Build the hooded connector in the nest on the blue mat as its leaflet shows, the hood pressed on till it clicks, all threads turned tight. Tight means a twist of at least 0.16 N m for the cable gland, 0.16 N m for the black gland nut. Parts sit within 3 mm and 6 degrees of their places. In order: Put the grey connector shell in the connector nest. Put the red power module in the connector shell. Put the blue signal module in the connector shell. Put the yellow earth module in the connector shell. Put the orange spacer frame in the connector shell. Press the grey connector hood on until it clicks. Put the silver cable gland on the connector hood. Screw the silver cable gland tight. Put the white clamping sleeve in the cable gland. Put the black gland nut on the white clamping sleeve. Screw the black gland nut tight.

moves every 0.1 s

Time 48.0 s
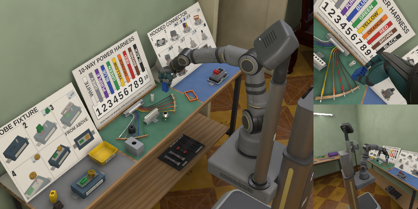C539 R509805672499600500422499562013t513520604i513555605m505537553e591737613

R566495545
R566495545
R566496545
R565496546
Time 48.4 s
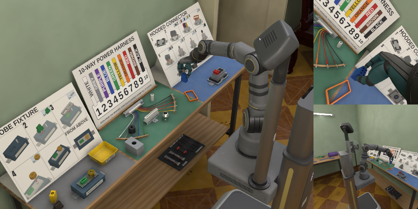C539 R533803688499600500422499562013t513520604i513555605m505537553e596735611

R565497546
R565499545
R566500545
R565501545
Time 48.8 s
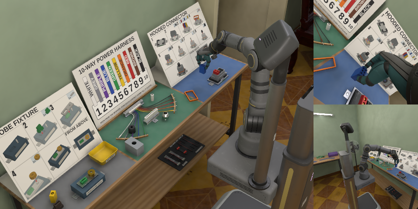C539 R556803704499600500422499562013t513520604i513555605m505537553e600737617

R561502542e519510530
R554505537e520512529
R539510527
R524514516
